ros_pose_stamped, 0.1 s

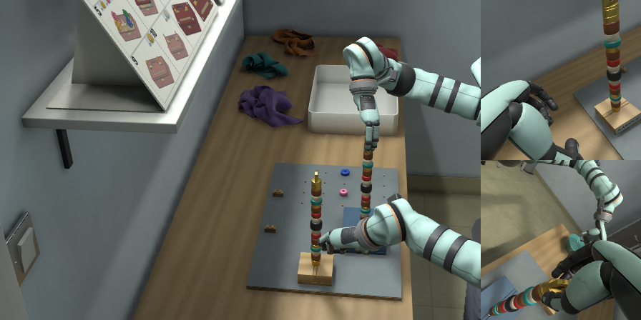R 499 2 290, 1 0 -100, -16 99 0, 21, tips 13 23 105, 18 56 105, 3 57 105. L 544 294 196, -1 -42 -91, -100 2 0, 29, tips 13 -11 91, 13 -68 91, 5 -37 62. Base. Camera 516 1463 1176, 17 -83 -54, -98 -16 -5
right_pose: {position: {x: 0.4990, y: 0.0021, z: 0.2897}, orientation: {x: -0.078, y: 0.997, z: 0.001, w: 0.003}}
right_gripper: {position: 0.0208}
right_thumb: {thumb_x: 0.0128, thumb_y: 0.0228, thumb_z: 0.1045}
right_index: {index_x: 0.0177, index_y: 0.0559, index_z: 0.1054}
right_middle: {middle_x: 0.0033, middle_y: 0.0566, middle_z: 0.1052}
left_pose: {position: {x: 0.5438, y: 0.2936, z: 0.1960}, orientation: {x: 0.683, y: -0.698, z: 0.152, w: 0.153}}
left_gripper: {position: 0.0289}
left_thumb: {thumb_x: 0.0134, thumb_y: -0.0107, thumb_z: 0.0909}
left_index: {index_x: 0.0131, index_y: -0.0676, index_z: 0.0909}
left_middle: {middle_x: 0.0051, middle_y: -0.0368, middle_z: 0.0622}
base: {forward: 0.0000, left: 0.0000, turn_left: 0.000}

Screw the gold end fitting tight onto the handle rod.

right_pose: {position: {x: 0.4989, y: 0.0023, z: 0.2898}, orientation: {x: -0.078, y: 0.997, z: 0.001, w: 0.003}}
right_gripper: {position: 0.0029}
right_thumb: {thumb_x: 0.0138, thumb_y: 0.0338, thumb_z: 0.1015}
right_index: {index_x: 0.0177, index_y: 0.0499, index_z: 0.1033}
right_middle: {middle_x: 0.0033, middle_y: 0.0536, middle_z: 0.1042}
left_pose: {position: {x: 0.5438, y: 0.2938, z: 0.1959}, orientation: {x: 0.683, y: -0.698, z: 0.152, w: 0.153}}
left_gripper: {position: 0.0288}
left_thumb: {thumb_x: 0.0134, thumb_y: -0.0105, thumb_z: 0.0909}
left_index: {index_x: 0.0127, index_y: -0.0674, index_z: 0.0908}
left_middle: {middle_x: 0.0051, middle_y: -0.0368, middle_z: 0.0623}
